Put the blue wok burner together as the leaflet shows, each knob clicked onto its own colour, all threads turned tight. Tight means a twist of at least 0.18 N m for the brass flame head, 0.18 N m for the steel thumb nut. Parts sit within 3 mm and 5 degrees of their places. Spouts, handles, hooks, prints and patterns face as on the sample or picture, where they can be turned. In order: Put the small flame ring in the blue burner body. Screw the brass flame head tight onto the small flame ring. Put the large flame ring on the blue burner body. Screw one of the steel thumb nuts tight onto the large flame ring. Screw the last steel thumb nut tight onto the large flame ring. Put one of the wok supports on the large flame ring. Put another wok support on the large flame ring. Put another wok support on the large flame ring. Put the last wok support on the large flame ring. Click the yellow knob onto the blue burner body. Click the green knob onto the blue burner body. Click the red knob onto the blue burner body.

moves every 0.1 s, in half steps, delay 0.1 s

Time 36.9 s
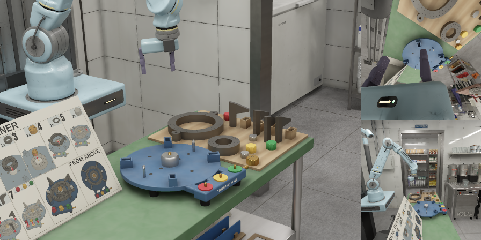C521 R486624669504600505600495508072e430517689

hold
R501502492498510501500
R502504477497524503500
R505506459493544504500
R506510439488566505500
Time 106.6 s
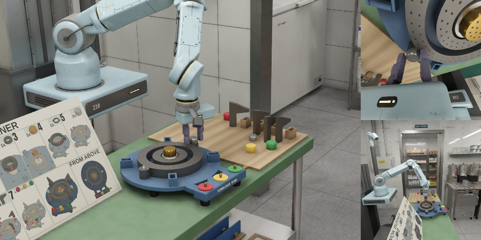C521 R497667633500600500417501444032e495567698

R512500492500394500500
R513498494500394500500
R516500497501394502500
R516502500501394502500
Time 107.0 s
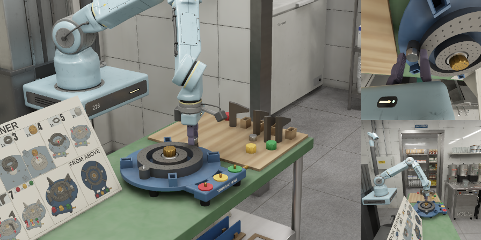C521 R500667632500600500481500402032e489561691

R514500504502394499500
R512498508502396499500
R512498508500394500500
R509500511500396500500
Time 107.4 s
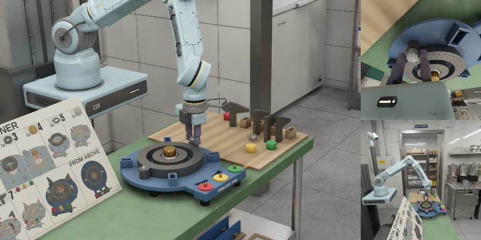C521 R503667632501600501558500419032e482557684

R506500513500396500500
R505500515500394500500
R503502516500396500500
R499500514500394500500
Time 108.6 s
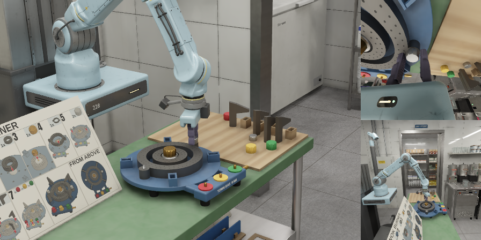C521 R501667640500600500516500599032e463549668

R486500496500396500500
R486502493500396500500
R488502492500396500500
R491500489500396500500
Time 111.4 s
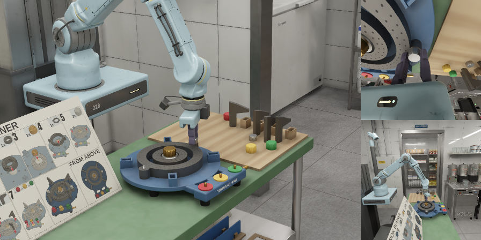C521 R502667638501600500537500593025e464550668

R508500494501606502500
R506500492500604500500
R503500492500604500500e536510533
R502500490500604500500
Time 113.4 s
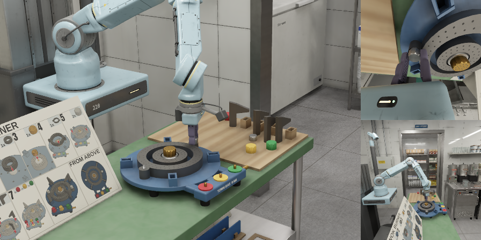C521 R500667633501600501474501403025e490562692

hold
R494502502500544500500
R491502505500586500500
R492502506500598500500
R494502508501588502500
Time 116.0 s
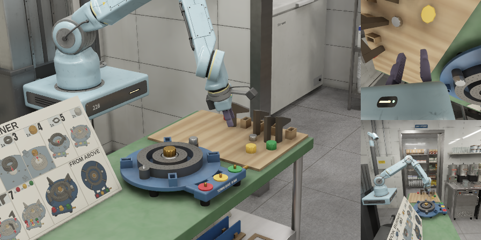C521 R530663654530594515492519402033e488556696

R570534542490446467500
R557538533488454471500
R537538521489464475500
R516530510493476482500
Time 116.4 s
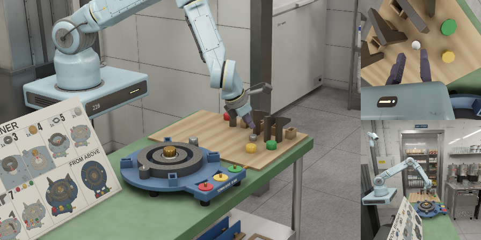C521 R546669663544587523535507406033e489562690

R504516502
R501506502499496498500
hold
hold
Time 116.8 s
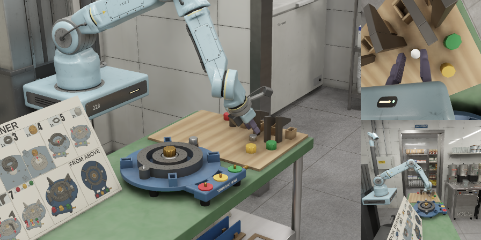C521 R548673664548584525545501411033e488565685

R499520498
R499538498
R499534498
R500514500500500500467
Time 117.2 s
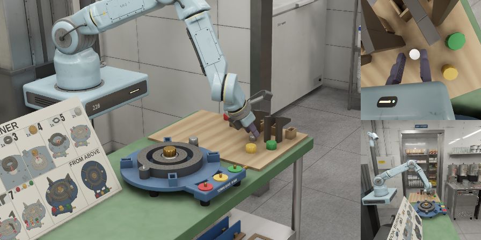C521 R548678664548584525545501411033e489568684

R498504501
R500502503
hold
R498500501
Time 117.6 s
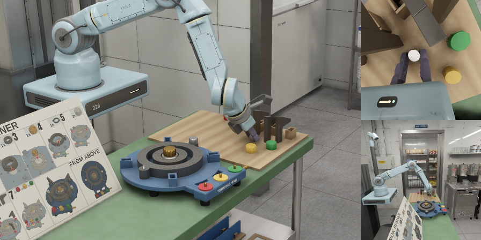C521 R548680665548584525545501411026e490570684

hold
hold
hold
hold
R500482500
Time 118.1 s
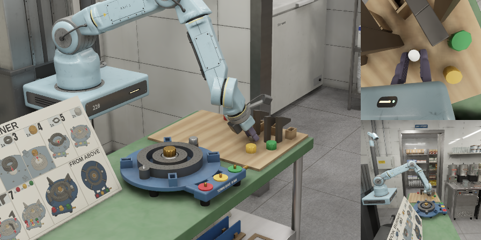C521 R548680665548584525545501411025e490570684

R499462498
R491440492
R479428481500502500500
R458432463500506500500
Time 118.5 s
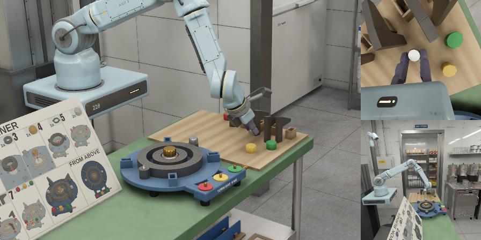C521 R547672664548584525545501411025e488564685

R436448444500508500500
R424466433500508500500
R422476430500508500500
R420484431500506500500e462484464
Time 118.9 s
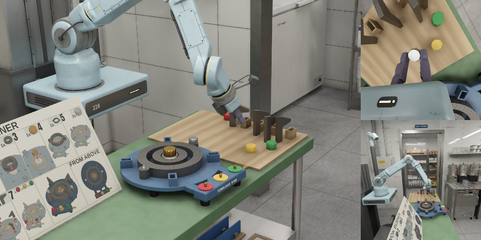C521 R535661653549584522541501409025e479554681

R418488428500508500500
R422492430500508500500
R421492428500508500500
R420494431500508500500
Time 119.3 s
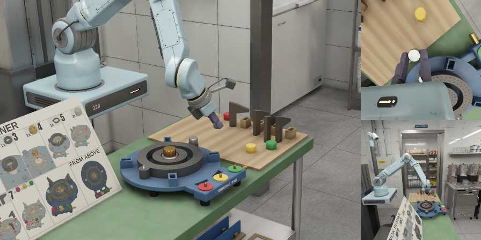C521 R517658638550584519535500406025e470551673

R420496431500508500500
R421498428500508500500
R421500428500508500500
R422500430500508500500
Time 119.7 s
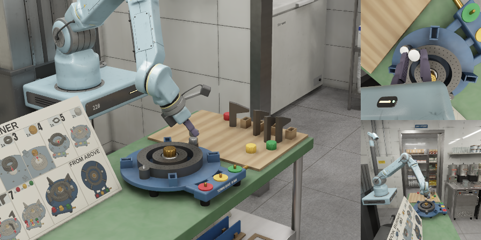C521 R500657622552584516530500405025e460551664

R419500430500508500500
R420504431500508500500
R419508430500508500500
R430510436500506500500
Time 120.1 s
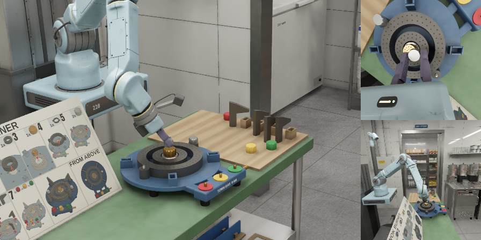C521 R483657607553584513524500403025e451554655

R439516447500506500500
R459520464
R477524480
R494516492
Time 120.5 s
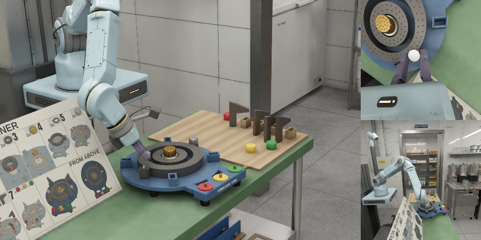C521 R470660595553584511520501402025e444560647

hold
hold
hold
hold
R500504503
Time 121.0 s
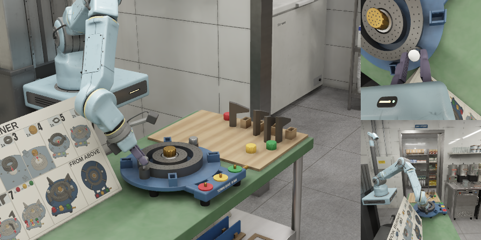C521 R469663594553584511520500402025e443561646

R500508503
R500510500
R499510498
R500510500
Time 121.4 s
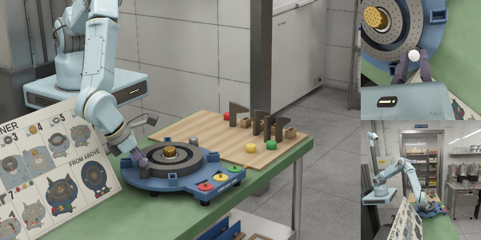C521 R469664595553584511520500402025e443562645

R500508500
hold
hold
R501502502500498500510
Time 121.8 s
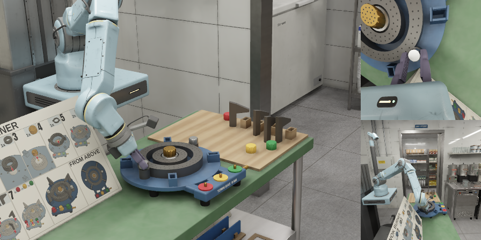C521 R469665594553584511520500402025e443563645

R501502502500498500508
hold
hold
R500500500500496500500
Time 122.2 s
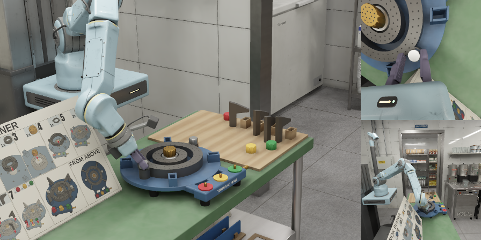C521 R469665594553584511521500402033e443563645

R504500499500474506500
R510500499496446511500
R513500502492422515500
R509500508489408515500
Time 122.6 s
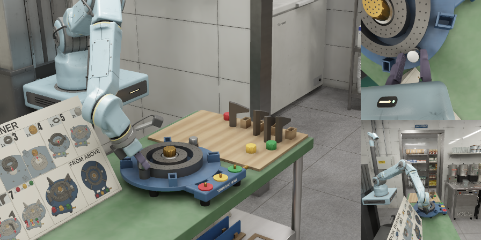C521 R470666594544587523547500412033e444566644

R508502509486400514500
R505502512482400513500
R503502513479398510500
R500500513480402504500
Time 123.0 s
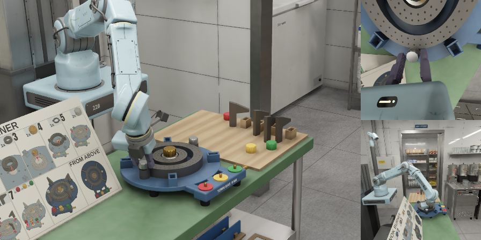C521 R472666597512594533594499467033e450571644

R499500511480402501500
R496500514479400497500e520464530
R496502514481400493500e506460526
R491502511481402490500
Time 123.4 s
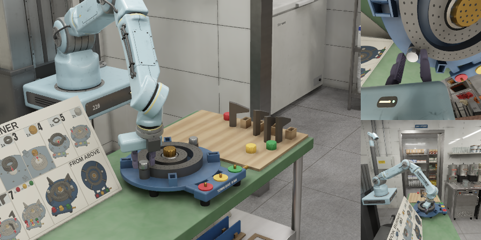C521 R471666600493598519591499541033e455566649

R490502506484402487500
R491500508487404485500
R490500503491414484500
R490500498494434487500
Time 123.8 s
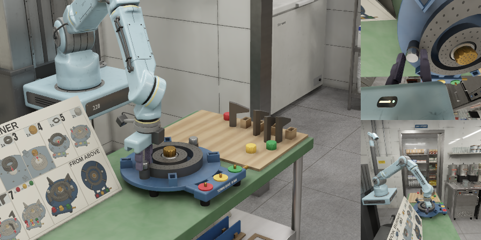C521 R469667601496600502542500591033e449557651

R493500495496462493500
R499500498500488497500
hold
hold
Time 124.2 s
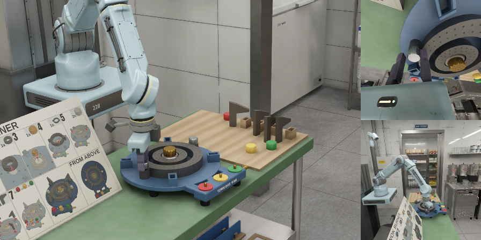C521 R468666601500600500518500598033e442555649

R500500500500500500467
hold
hold
hold
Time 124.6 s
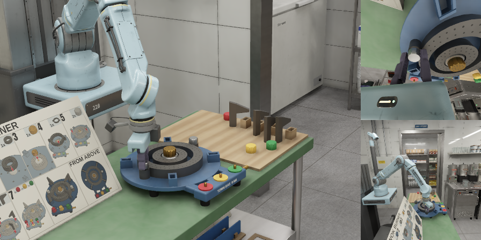C521 R468666601500600500518500598026e442555649

hold
hold
R500500500500506500500
R503502500500530500500
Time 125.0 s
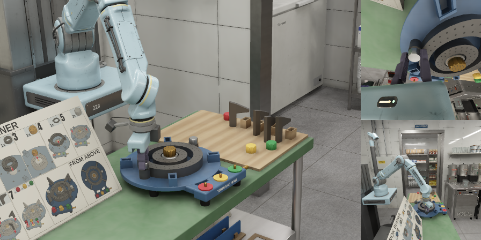C521 R468666601500600500519500598025e442555649

R506502498500556500500
R507502496500582500500
R508502494500598500500
R506502492500602500500
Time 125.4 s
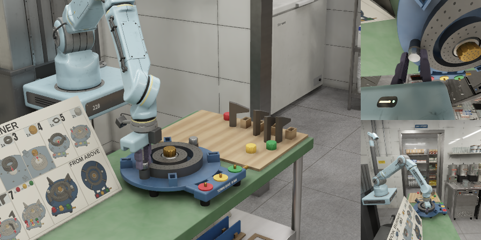C521 R469666600501600500561500579025e446556651

R505502490500606500500
R504502489500606500500
R501502489500608500500
R499502490500608500500
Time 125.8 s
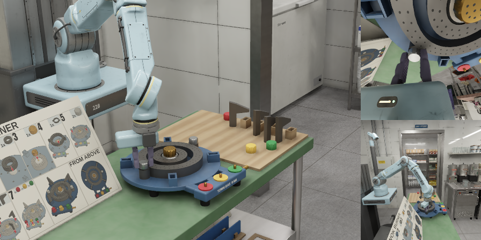C521 R471667598501600500599499513025e454558654

R497502490500606500500
R495502491500604500500
R492502491501606502500
R491502492501606502500
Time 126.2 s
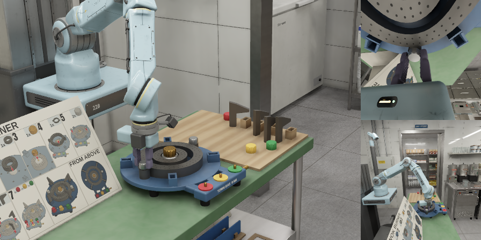C521 R470667596501600500579500439025e462562657

R490502495500606500500
R489502496500606500500
R489502499501606502500
R488502502500604500500
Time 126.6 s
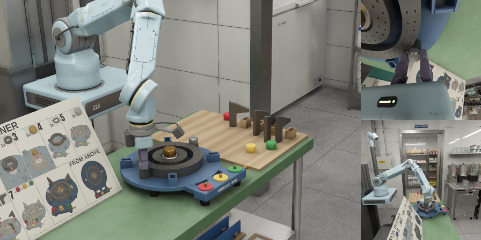C521 R468667594501600500511500401025e469567659

R490502503500604500500
R490502506500606500500
R491502508500606500500e537536519
R492502509500604500500
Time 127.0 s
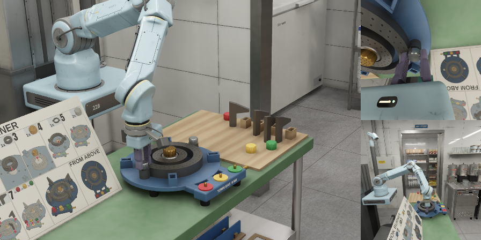C521 R466667595501600500438501422025e476572663

R495502510500606500500
R496502511500604500500
R499502511500600500500
R501502510500590500500
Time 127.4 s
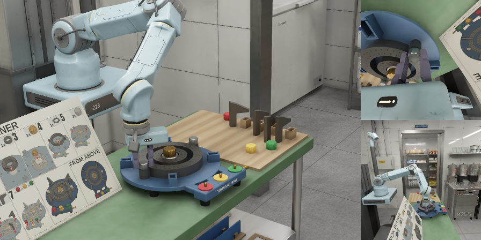C521 R464667597501600500401501488025e483580667

R501502507500572500500
R501502504500542500500
hold
hold
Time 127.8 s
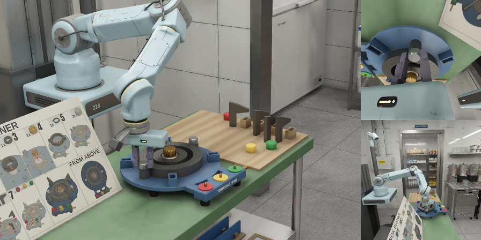C521 R465667599501600500405501532025e487585670

R500502500500498500510
R500502500500500500508
R500500500500500500500
hold
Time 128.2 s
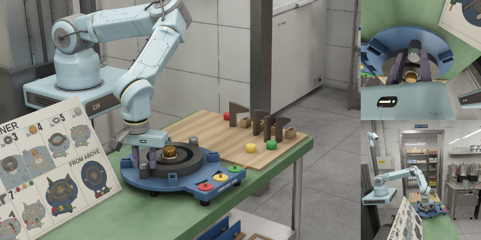C521 R464667599501600500405501532033e487585670

R500500500500494500500
R497500497500472500500
R494500492500444500500
R494500490500418500500
